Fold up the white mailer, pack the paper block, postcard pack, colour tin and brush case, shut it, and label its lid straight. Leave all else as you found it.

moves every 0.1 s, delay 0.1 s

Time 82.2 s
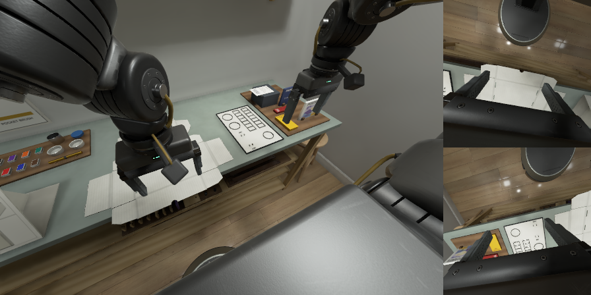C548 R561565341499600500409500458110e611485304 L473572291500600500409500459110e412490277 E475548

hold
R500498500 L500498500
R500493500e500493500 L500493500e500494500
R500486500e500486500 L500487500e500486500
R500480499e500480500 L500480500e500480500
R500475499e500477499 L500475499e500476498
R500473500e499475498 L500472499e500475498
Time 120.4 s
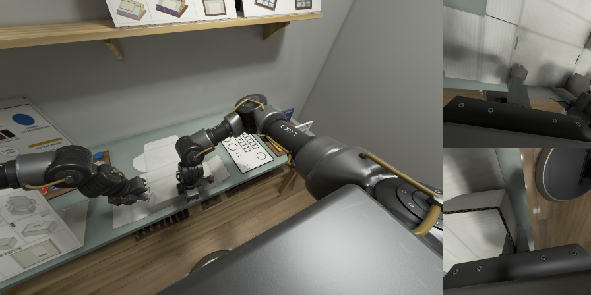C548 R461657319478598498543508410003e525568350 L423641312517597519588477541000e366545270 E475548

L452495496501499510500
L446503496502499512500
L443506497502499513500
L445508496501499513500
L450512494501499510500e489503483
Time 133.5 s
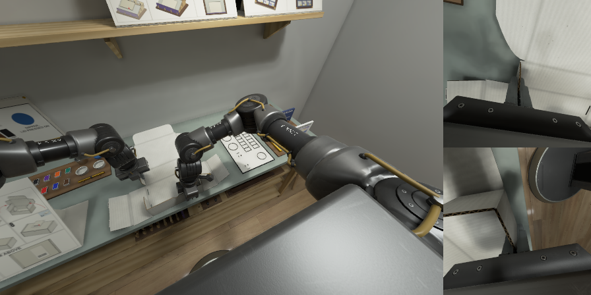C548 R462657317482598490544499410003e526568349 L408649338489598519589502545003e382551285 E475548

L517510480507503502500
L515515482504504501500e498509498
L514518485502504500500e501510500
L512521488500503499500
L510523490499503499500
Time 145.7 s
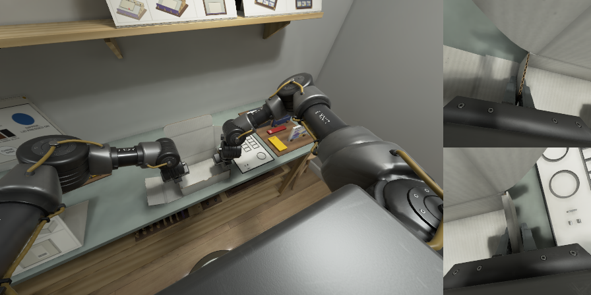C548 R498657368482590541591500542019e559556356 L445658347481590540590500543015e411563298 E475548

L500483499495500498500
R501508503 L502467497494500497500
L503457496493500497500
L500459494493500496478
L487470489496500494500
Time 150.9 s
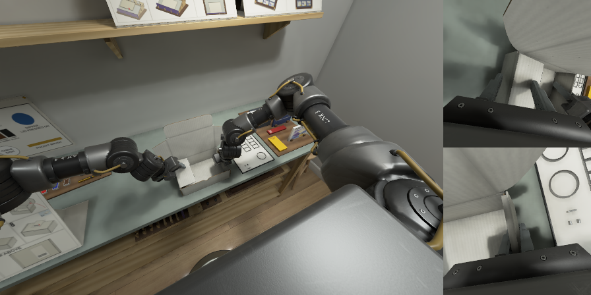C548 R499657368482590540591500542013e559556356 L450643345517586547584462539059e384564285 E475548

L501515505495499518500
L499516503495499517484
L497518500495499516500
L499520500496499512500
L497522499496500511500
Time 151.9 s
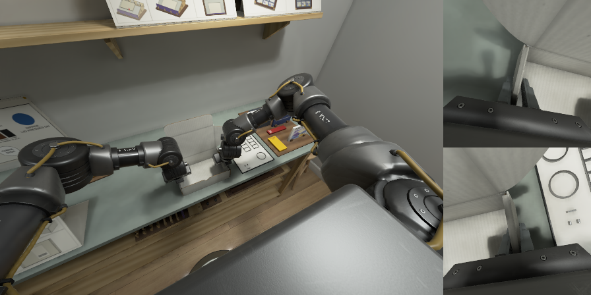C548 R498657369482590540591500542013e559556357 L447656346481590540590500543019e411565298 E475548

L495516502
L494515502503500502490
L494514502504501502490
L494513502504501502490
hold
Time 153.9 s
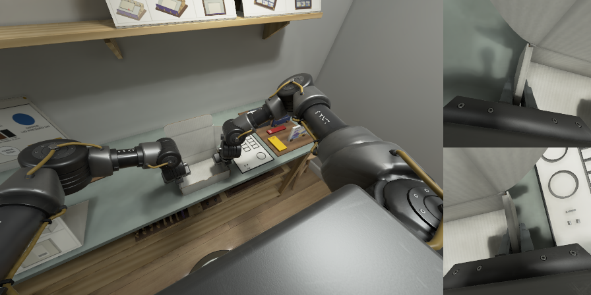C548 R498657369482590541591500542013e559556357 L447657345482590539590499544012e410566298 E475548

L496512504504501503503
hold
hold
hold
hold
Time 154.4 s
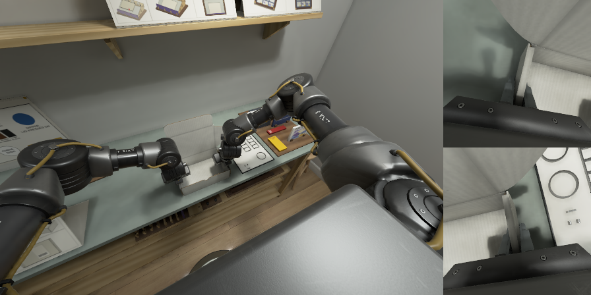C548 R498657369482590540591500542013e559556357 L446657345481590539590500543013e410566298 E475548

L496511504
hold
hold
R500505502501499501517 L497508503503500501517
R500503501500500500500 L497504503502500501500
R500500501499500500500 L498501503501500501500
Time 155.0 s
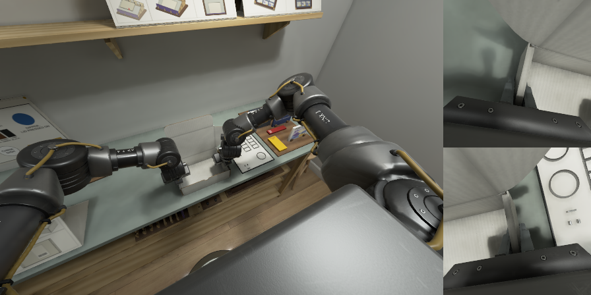C548 R499657368482590539591500542017e559556357 L447657345482591538590500543016e410566298 E475548

R499494501499499500500 L499494502500501500500
R500476498498499499500 L501476498499501499500
R502456493498500499500 L503456494499500499520e497459504
R503444490497503500500 L502444490499498498500e500440504
R505441489497506502520 L498442487499495497500e500431500
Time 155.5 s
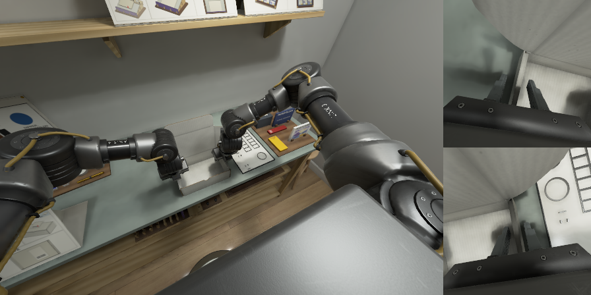C548 R500645366483592536591500542030e560548355 L447646342483592536590500543050e409558297 E475548

R505438492496514505500e511453494 L487442483501487494500e487434491
R506436493495523509500e514452491 L476442480503479491500e476438482
R505433493494531512500e517452488 L468442476505474489500e468441474
R506432492494534514500e519453485 L465441474506472489500e467442468
R507430492495535515500 L464441473506471488500e465447462
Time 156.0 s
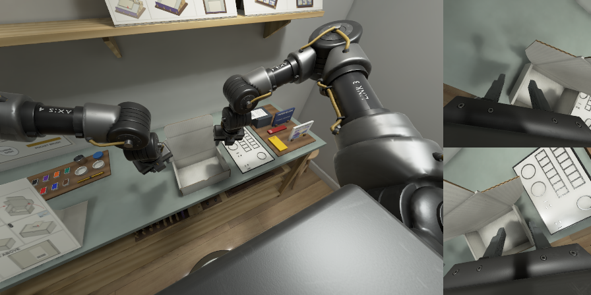C548 R502614362482592535598516509050e567526352 L438617334484592536573486567050e401526291 E475548

R508431492495535515500 L464441474507470488500e465451457
R508431493494536515500e517450473 L464441475507470488500e470449451
R507431493494536515500e517449469 L464441475506470488500e473453447
R506431493494536515500e517453467 L464441474506470488500e473460444
R507431492494536515500e516453463 L464441473507470488500e474467440
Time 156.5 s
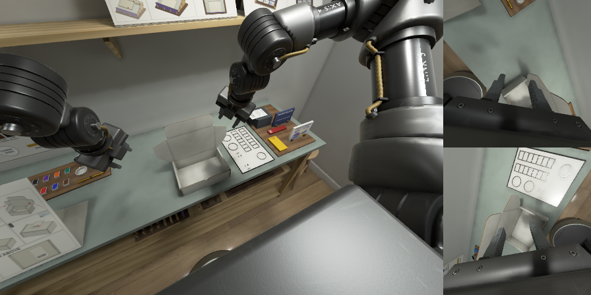C548 R506580359481590539579538451050e576502341 L420588322484591539528466590050e385501270 E475548

R507431493494535515500e515457461 L463441474507471489500e481465436
R507435493495533514500 L463441474507470488500e485469435
R505458495497521509500 L464441474506470488500e487476437
R503482498498509503500 L466445476506472489500e494478441
R500499501499502500500 L477464485504482493500e500484460
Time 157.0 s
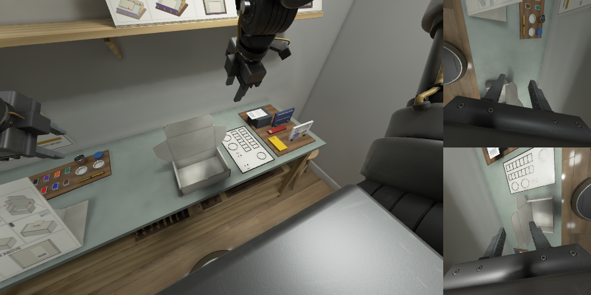C548 R509552356481589541537546419050e583484325 L402559310482589541474455586050e375486240 E475548

L490485495
hold
hold
L501500500
hold
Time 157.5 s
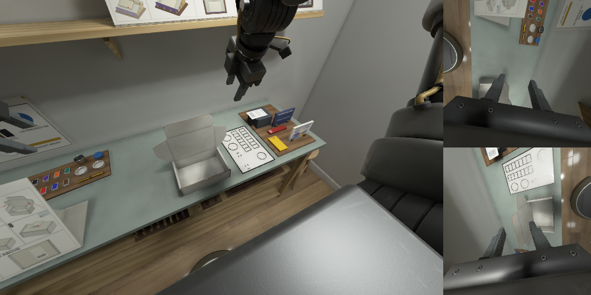C548 R509552356482589541536545418050e582484324 L398553307481589541463455581050e375482229 E475548

R500499499
R501499498 L500500498
R501499498 L500500498
L500499498
R501499499
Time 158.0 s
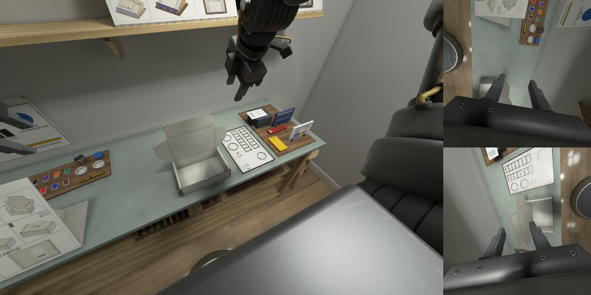C548 R509552356482589541537545419050e583484324 L398553306481589541464455581050e375482229 E475548

hold
hold
hold
B498500496
B495500488
B490500476
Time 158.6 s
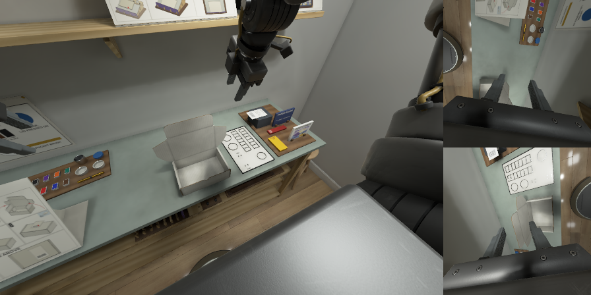C548 R509552355482589541537545419050e583484324 L398552306481589541464455581050e375482228 E475548

L502499499 B486500466
L503499499 B482501456
R503500499 B478501446
L502499500 B474501439
B471502432
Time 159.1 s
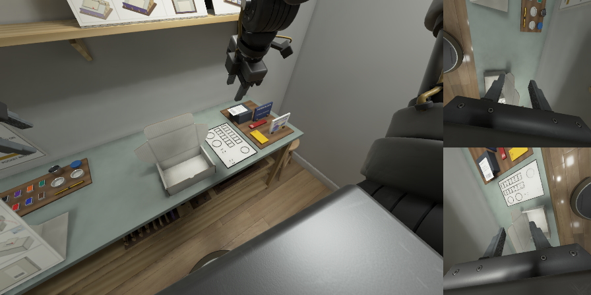C548 R509552355482589541537545419050e583484324 L398552306481589541464455581050e375482229 E475548

R501499498 L501499499 B469502426
B467502423
B466502421
R500499499 L500500499 B465503418
B465503417
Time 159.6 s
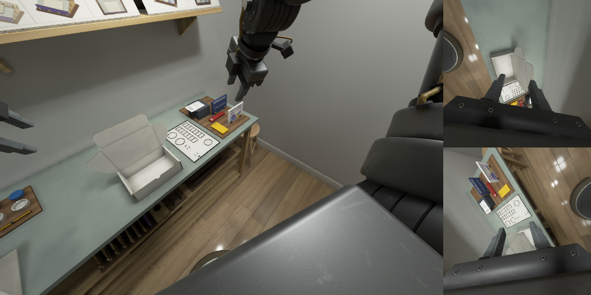C548 R509552355481589541537545419050e583484324 L398552306481589541464455581050e375482229 E475548

B466503421
B468503425
B469502428
B472502435
B474502440
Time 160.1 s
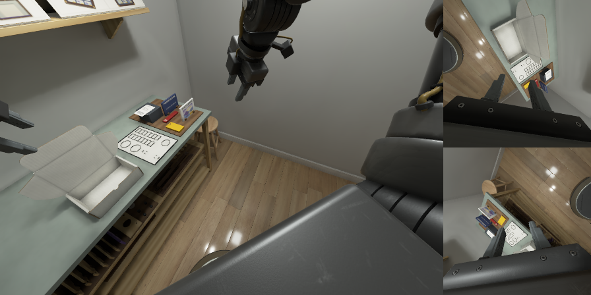C548 R510552356481589541537545419050e583484324 L398552306481589541464455581050e374482229 E475548

B477502447
B481501457
R499500500 L499500499 B486501469
R497500501 L497501500 B491501477
R496501501 B495501487
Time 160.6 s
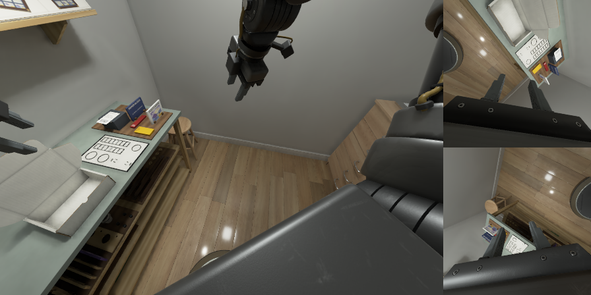C548 R509552356481589541536545419050e583484324 L398552306480589541464454581050e374482229 E475548

R496501501 L497501500 B501501494
B509501493
B518500485
B528500476
R501502504 L500502505 B538499468
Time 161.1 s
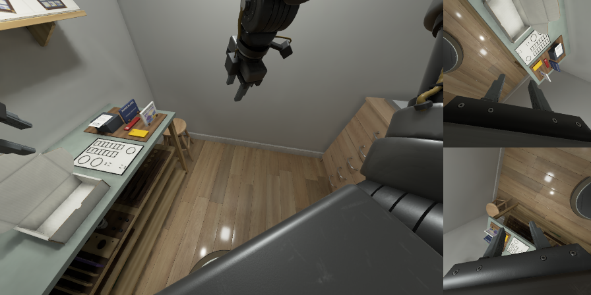C548 R509552356481589541537545419050e583484325 L398552306481589542464454581050e375482230 E475548

R501502505 B546499462
L500501505 B553498457
B559498454
R501500500 L501500501 B564497449
B568496446
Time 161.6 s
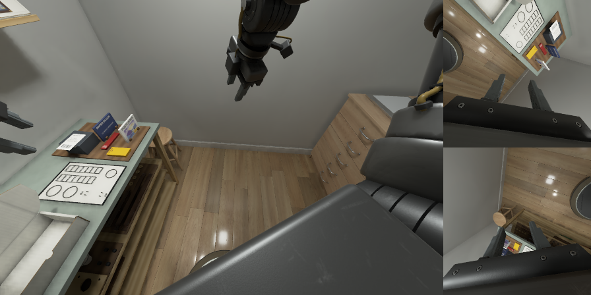C548 R509552356482589541537545419050e583484324 L398552306481589541464455581050e375482229 E475548

B570496445
B570496448
B570496447
B568496449
B564497453
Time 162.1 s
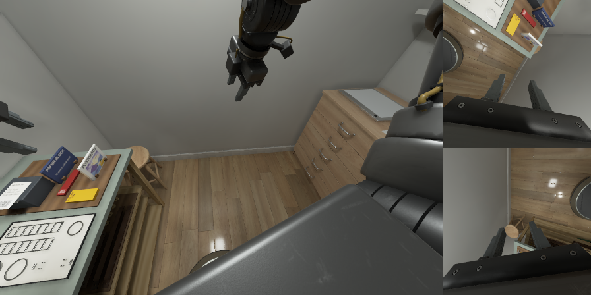C548 R510552355482589541537545419050e584484324 L398553306481589541464455581050e375482229 E475548

B559497458
B552497462
B546498466
R501499498 B537498474
B529499480
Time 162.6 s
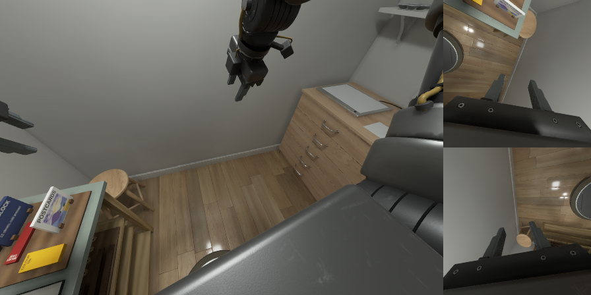C548 R509552355482589541537545418050e584484323 L398553306481589541464455581050e375482228 E475548

L500499497 B518499488
R499498497 L500498495 B509499495
L500498495 B504499502
R500498496 B506499512
B511499524
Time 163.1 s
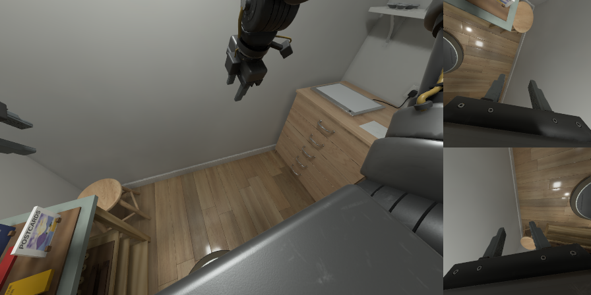C548 R509552356482589541537545419050e583484324 L398552306481589541464455581050e375482228 E475548

L498502502 B516500535
B521500546
R496501502 L497502501500499499500 B526501556
B530501564
L498499498 B534502572
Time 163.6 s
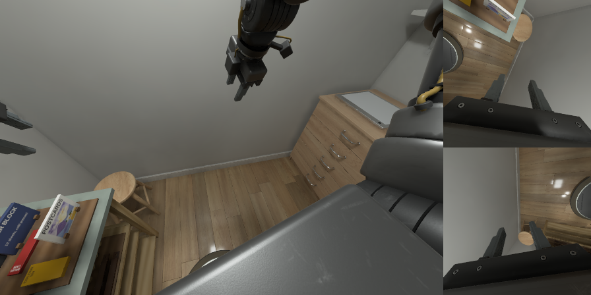C548 R509552355481589541537545419050e582484324 L398552306481589541463455581050e374482228 E475548

L498500499 B536502577
B538503582
B539503585
R498500500 B540503585
B540503583
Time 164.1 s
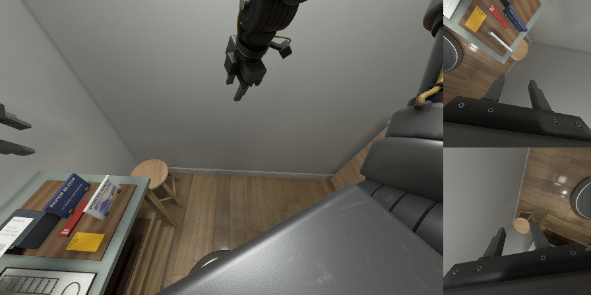C548 R509552355481589541537545419050e582484324 L397552305481589541463455581050e374482228 E475548

B539503583
B537503579
B536503574
B533503567
B528502558
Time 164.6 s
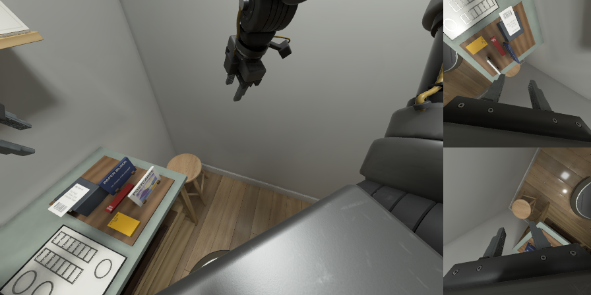C548 R508552356482589541537545419050e582484324 L397552305481589541463455581050e374482228 E475548

R502499498 B524502548
B519502538
R503499498 B514501528
L503499499 B509501517
R503500499 L503499501
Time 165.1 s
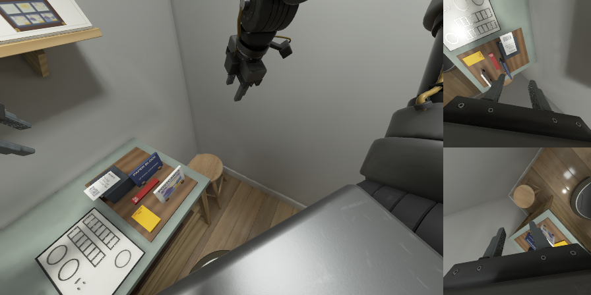C548 R509552355482589541537545419050e583484324 L397553305481589541463455581050e375482228 E475548

hold
hold
R501499499
hold
hold
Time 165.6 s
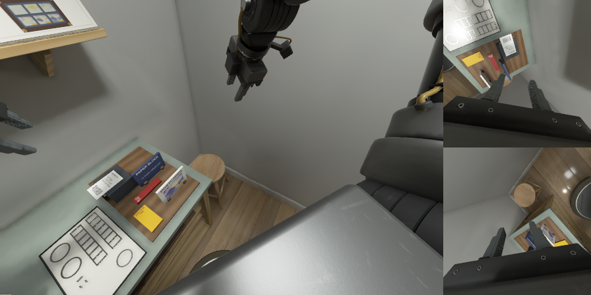C548 R509552356481589541537545419050e582484324 L398552306481589541463455581050e374482229 E475548

hold
hold
hold
B500500500 E502500
E518501
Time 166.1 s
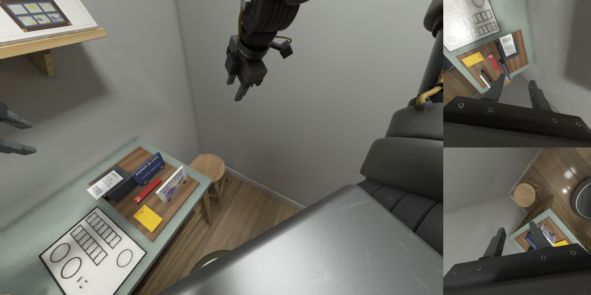C548 R509552356482589541537545419050e583484324 L398552306481589541463455581050e374482229 E475548

E548503
E581505
E607507
E614507
E602506
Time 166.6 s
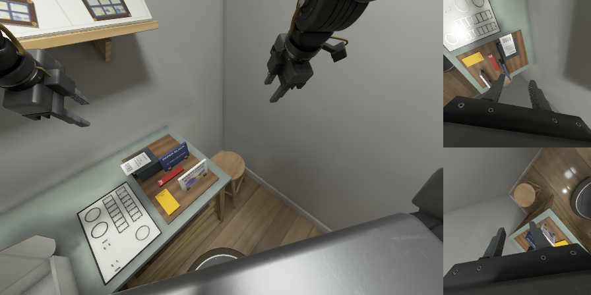C549 R543552348493589545513545412050e605483298 L422552331493589545486455588050e379482263 E491549

E572504
hold
hold
hold
hold
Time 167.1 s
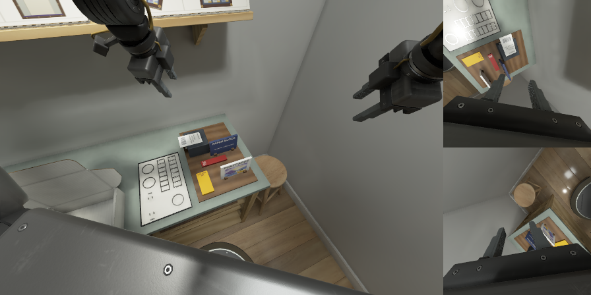C551 R583551325510589544480545413050e623483255 L464552352510589544519455587050e399481305 E512550

hold
hold
R496502501499499500495
R474511507496495500500
R449521514493491499500
R433530519490488499500e453498553
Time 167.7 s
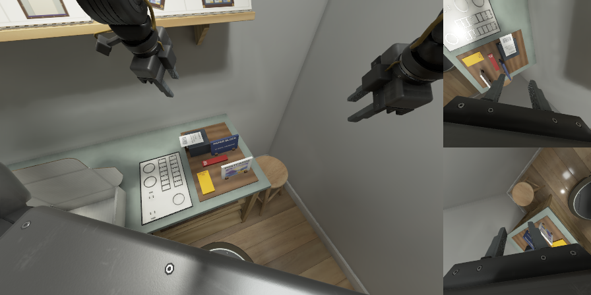C550 R577554326509591541483542411045e621483258 L465551353510589544520455587050e399481306 E513550

R431533520490487499500e450504552
R434538517490487500500e450511551
R440543513490487500500e452518549
R445548511490487500500
R449552511490488500500
